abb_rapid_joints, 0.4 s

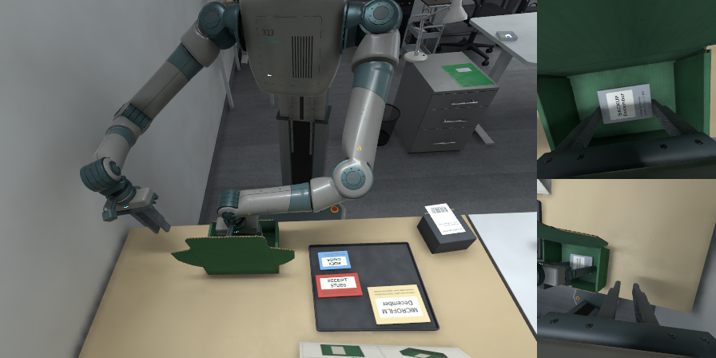R joints 45 44 -41 94 70 -100 20, 604 -318 179, -5 20 -98, 24 -95 -20, 28. L joints 55 3 -87 78 55 -83 91, 532 -87 16, 0 0 -100, 26 -97 0, 109. Torso joints 847. Base. Camera 924 197 883, -62 -25 -74, -28 96 -9
T_ROB_R: MoveAbsJ [44.8,43.7,-40.8,93.6,70.2,-100.0,20.2], vmax, fine, tool0;
T_ROB_R: g_MoveTo 28.0;
T_ROB_L: MoveAbsJ [54.6,3.2,-87.3,77.9,55.1,-83.1,90.9], vmax, fine, tool0;
T_ROB_L: g_MoveTo 109.4;
Set_torso [846.6];
Set_base [0.0,0.0,0.0];

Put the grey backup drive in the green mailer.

T_ROB_L: MoveAbsJ [56.4,4.0,-85.9,82.2,56.5,-86.7,92.9], vmax, fine, tool0;
T_ROB_L: g_MoveTo 120.4;
Set_base [0.0,0.1,0.0];
